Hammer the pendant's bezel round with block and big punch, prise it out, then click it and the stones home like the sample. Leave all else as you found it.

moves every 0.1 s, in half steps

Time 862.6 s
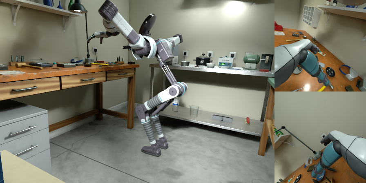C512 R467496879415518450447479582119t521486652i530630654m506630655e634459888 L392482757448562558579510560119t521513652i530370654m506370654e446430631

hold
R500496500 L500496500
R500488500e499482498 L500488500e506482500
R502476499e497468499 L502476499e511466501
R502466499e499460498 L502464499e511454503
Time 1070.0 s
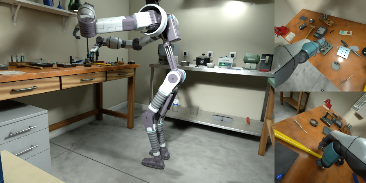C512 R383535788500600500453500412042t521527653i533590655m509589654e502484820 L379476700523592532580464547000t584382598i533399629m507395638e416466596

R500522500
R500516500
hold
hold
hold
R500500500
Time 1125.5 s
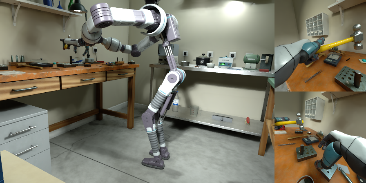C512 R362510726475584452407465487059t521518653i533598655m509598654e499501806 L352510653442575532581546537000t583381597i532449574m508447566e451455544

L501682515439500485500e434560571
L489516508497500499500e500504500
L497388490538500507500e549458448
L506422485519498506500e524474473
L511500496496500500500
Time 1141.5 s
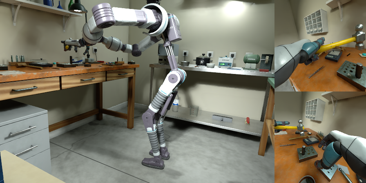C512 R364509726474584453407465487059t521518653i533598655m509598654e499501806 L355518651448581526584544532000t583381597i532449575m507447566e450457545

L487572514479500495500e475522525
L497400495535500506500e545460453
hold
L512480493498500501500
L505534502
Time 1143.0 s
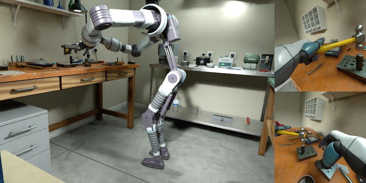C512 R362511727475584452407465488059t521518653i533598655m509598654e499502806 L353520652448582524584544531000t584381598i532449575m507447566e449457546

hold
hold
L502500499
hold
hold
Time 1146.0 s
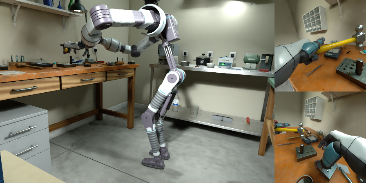C512 R361512727475584452407466488059t521518653i533598655m509598654e499502806 L352512652446577534583542536000t583381597i532449575m507447566e452457544

L511526496483500498500e482506517
L503690514434500488500e423564576
L488610516466500491500
L490418499531500503500
L503330480551498511500
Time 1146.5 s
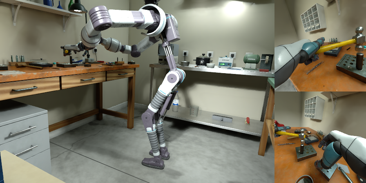C512 R360513728475584452407466488059t521518653i533598655m509598654e499502806 L352517652448580530584542534000t583381597i532449575m507447566e450458545

L513450491509500504500e510482490
L510640506449500489500e442546557
L493670517446500489500
L488492507505500502500
L499342482552498508500
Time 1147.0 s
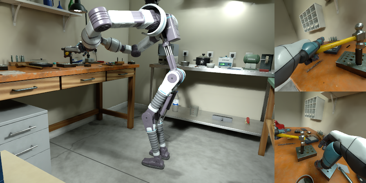C512 R360513728476584452407466488059t521518653i533598655m509598654e500502806 L352522652449581527585543532000t583381597i532449575m507447566e449459547

L506388483531498506500
L512570500470500496500e466522530
L501698518433500486500e422568577
L487570514477500496500e473522526
L493386492540500506500e550454450
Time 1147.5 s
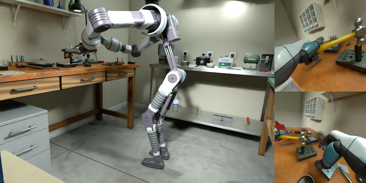C512 R361512728475584452407466488059t521518653i533598655m509598654e500502806 L353526653449583523585544530000t583380596i532450575m507447566e447460548

L506344478548498508500e560442442
L514486492498500501500
L506670511440500490500
L492646518453500489500
L489452504520500503500
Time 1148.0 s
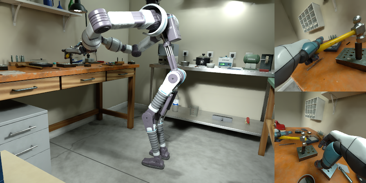C512 R361512727475584452407466488059t521518653i533598655m509598654e500502806 L353528653450584520585544528000t582378594i533449576m507447567e447462549

L500332479555498509500
L510418485519498506500e521468477
L513606502458500494500e452532545
L496690518438500486500
L487534509492500498500
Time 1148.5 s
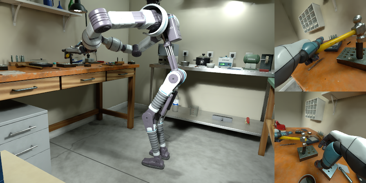C512 R362511727475584452407465488059t521518653i533598655m509598654e500502806 L354530653450585518586545526000t580377593i533449576m507447569e446461549

L498364488548500508500
L507362480539498508500
L511526496483500498500e479508520
L503690514436500487500e425566575
L490612515466500491500e460538540
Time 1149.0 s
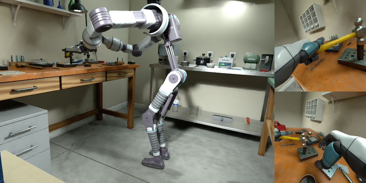C512 R363511726475584453407465488059t521518653i533598655m509598654e500502806 L355530652450585517585545526000t580376593i533449576m507447569e447460549

L492418498531500503500e537466464
L503330480553498510500e564438438
L512450489509500504500e512484489
L510642506450500491500e444552556
L493672517444500490500
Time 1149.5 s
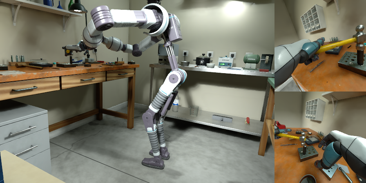C512 R364510726474584453407465488059t521518653i533598655m509598654e500502806 L355528651450585518585545527000t582379595i533449576m507447567e449458547

L486492508504500500500
L500342484552498508500
L508388482531498506500
L512570498470500496500e465522533
L500700516433500486500e422570577
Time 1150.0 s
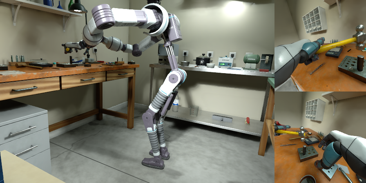C512 R364510726474584453407465487059t521518653i533598655m509598654e499501806 L356524650449584521585544528000t584381597i532450575m507447566e451457544

L487572514479500495500e475524525
L494398494537500505500e546458454
hold
L514480492498500501500
L507534501487500498500
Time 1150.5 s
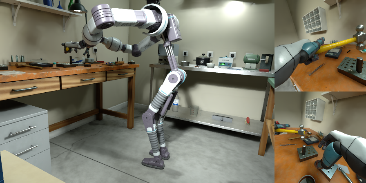C512 R363510726475584453407465487059t521518653i533598655m509598654e499502806 L355518650448581527584543531000t584381597i532450575m507447566e451456544

hold
hold
hold
hold
hold
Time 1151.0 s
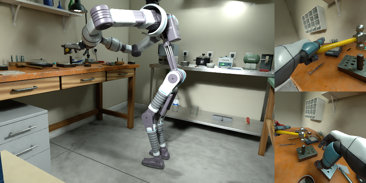C512 R362511726475584452407465488059t521518653i533598655m509598654e499502806 L354519651448582525585544531000t584381597i532449575m507447566e450457545

L500500500
hold
hold
hold
L501432497526500502500
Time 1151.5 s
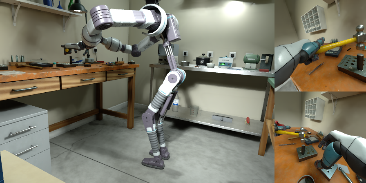C512 R362511727475584452407465488059t521518653i533598655m509598654e499502806 L354519651449582527585543531000t584381598i532450575m507447566e450457545

L498398496538500502500
L498508501498500496500
L498666513448500488500e434556563
L495670516448500488500
L493482504508500502500
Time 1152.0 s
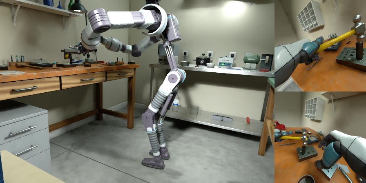C512 R362511727475584452407465488059t521518653i533598655m509598654e500502806 L353530653452586520587542527000t581377593i533449576m507447568e446461550

L504340482553498510500
L508388486529500507500
L508570502469502494500e467522532
L498700517433500486500e421568580
L489572513477500496500e472524529
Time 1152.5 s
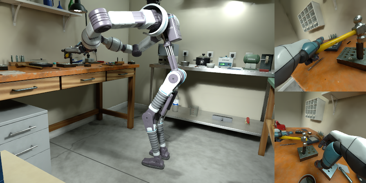C512 R363511727475584453407465488059t521518653i533598655m509598654e500502806 L353531653452586517587543526000t579376592i533449577m507447569e446461549

L498386492540500506500e550454450
L506340478548498508500e557442446
L511486494496500502500e496498502
L504672511440500490500e431564570
L492646518453500489500e445554558
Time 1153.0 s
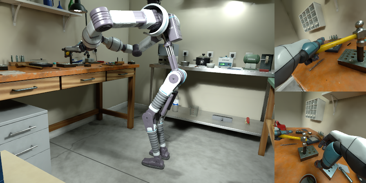C512 R364510726475584453407465488059t521518653i533598655m509598654e500502806 L354530652452586517586543526000t581377593i533449576m507447568e447460548

L489448504520500503500e523478476
L502332478555498509500e568438433
L510416485521498505500e527474474
L510606501458500494500e454540546
L498696517436500487500e427572574
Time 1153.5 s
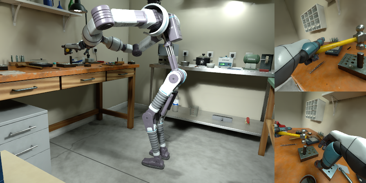C512 R364510726474584453407465488059t521518653i533598655m509598654e499501806 L355527651452585519586543527000t583380596i532449575m507447567e449458546

L486536512492500498500e490512510
L498362488547498506500e559444440
L507360480539498508500
L514526497483500498500
L503694514435500485500e425574575
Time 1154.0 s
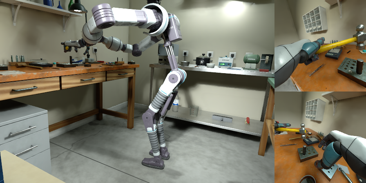C512 R364509725474584453407465487059t521518653i533598655m509598654e499501806 L355522650451584523586542530000t584381597i532450575m507447566e451456544

L488614516466500491500e460540540
L490416499531500506500e538462461
L504332477551498511500
L512450489508500502500
L510642506449500489500e442552557
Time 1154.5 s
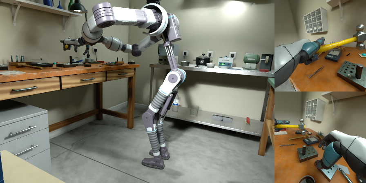C512 R364509726474584453407465487059t521518653i533598655m509598654e499501806 L355517650450582528585541532000t584381597i532450575m507447566e453454542

L494674519446500489500
L484494509505500502500
L499344482552498508500
L511388483529498507500
L513568499470500496500e466520530
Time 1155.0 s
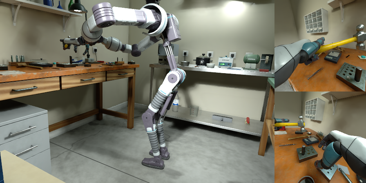C512 R363509726474584453407465487059t521518653i533598655m509598654e499501806 L354512650449580532585541535000t584381597i532450575m507447566e454454542

L500700516433502486500
L484574513477500495500
L494390494540498506500
L506344478548498508500
L514486492498500501500e498494501
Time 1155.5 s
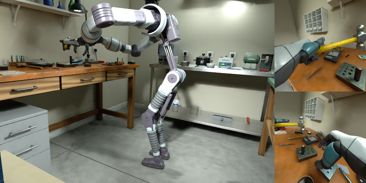C512 R362510726475584452407465487059t521518653i533598655m509598654e499502806 L353509650448578535584540536000t583381597i532450575m507447566e454455542

L506670511441500489500e429558571
L492646518e446552555
L489452504518500504500e523480476
L502332478555500509500e570434432
L510418485521500505500e527472474
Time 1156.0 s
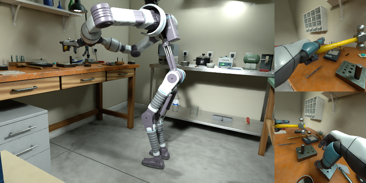C512 R361511727475584452407465488059t521518653i533598655m509598654e499502806 L352509651448577536584540536000t583381597i532450575m507447566e453455542

L510606501458500494500e454542546
L496692518436500487500e427574574
L486536512492500498500e490510510
L498364488548498508500e559446440
L507362480539498508500e549452452
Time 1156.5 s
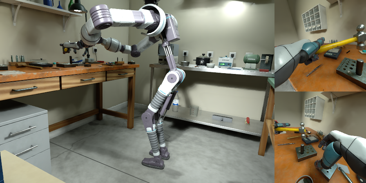C512 R360512727475584452407466488059t521518653i533598655m509598654e499502806 L351512652448578534584540536000t583381597i532450575m507447566e452456544

L513528495483500498500e482512517
L503692514435500485500e425572575
L491616516466500491500e460542540
L491418500531500506500e538464461
L504332477551498511500e566436437
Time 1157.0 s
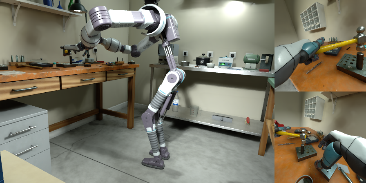C512 R360512728476584452407466488059t521518653i533598655m509598654e499502806 L351517652449581531585541534000t583381597i532450575m507447566e450458545

L512450489508500502500e512484489
L510642506449500489500e443550554
L494676519445500487500e435566565
L486494508504500500500e507494492
L499342482553500510500e568438433
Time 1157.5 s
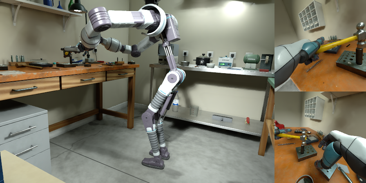C512 R360513728476584452407466488059t521518653i533598655m509598654e499502806 L352522652451583527586541532000t583381597i532450576m507447566e449459547

L508388482532498508500e539462463
L514572497469500494500e467528532
L501700518433500486500e424576578
L487576514477500495500e475526525
L494398494535500506500e544456455
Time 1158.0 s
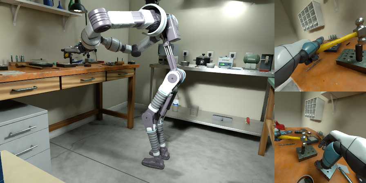C512 R361512728475584452407466488059t521518653i533598655m509598654e500502806 L352526652451584523586542529000t583380596i532450576m507447566e448461548

hold
L512480493500500500500
L505534502489500497500
L492524507
hold
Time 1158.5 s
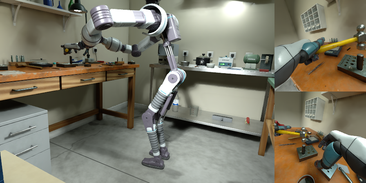C512 R362512727475584452407466488059t521518653i533598655m509598654e499502806 L353521652451583526586541531000t584381597i532450575m508447566e451457545

L502498499500500500500
hold
L505494497
hold
hold
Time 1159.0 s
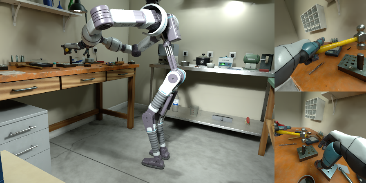C512 R362511727475584452407465488059t521518653i533598655m509598654e499502806 L354520651450583525586542530000t584381597i532450575m508447566e450457545

hold
hold
L502432495527498508500
L500396491539498513500
L501506497499500503500
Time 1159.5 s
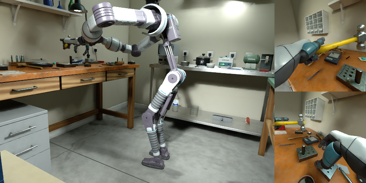C512 R362510727475584452407465488059t521518653i533598655m509598654e499501806 L353507650446576535583542537000t584381597i532450575m507447566e454454541

L500666512447502490500e440560560
L495670516448500488500e437560564
L493486504507500501500e507490492
L504340482553498510500e565436432
L507388484532498508500
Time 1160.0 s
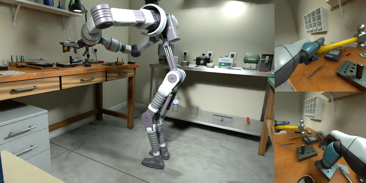C512 R361511727475584452407465488059t521518653i533598655m509598654e499502806 L352509651446576535583542537000t583381597i532450575m507447566e453456543

L510572501469500494500
L498700517433500486500e426576577
L489572513479500495500e475524525
L495384491540500506500e546450452
L506342478546498509500
